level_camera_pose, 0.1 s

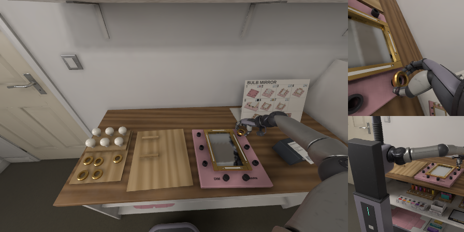R 401 538 444, 1 100 -1, -51 1 86, 42, tips 13 11 105, 20 65 106, 5 66 105, -8 34 54. Base. Head -3 43. Camera 600, 0 68 73, 100 0 0
R600635361501600499449501586042t500500500i500500500m500500500r500500500 B500500500 E500500

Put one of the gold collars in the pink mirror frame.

R600636361500600499449500586038t500503500i500498500m500498500
